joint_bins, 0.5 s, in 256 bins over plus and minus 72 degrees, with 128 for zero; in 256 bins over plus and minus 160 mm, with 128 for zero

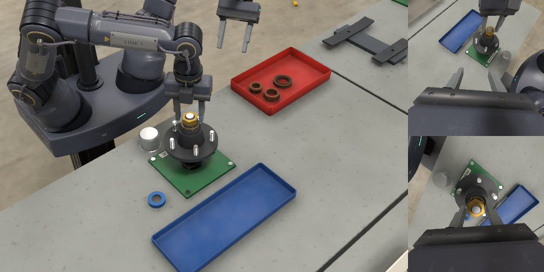R joints -28 41 15 73 -26 81 96, 465 40 188, 0 -1 -100, 75 67 0, 49. L joints -65 -23 -59 104 -7 66 125, 392 251 271, 34 -54 -77, -85 -53 0, 58. Torso joints 494. Base. Camera 1170 -498 994, -55 45 -70, 64 76 -1

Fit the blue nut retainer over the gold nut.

137 119 131 125 128 137 99 113 128 128 128 128 128 128 128 135 128 128 128 128
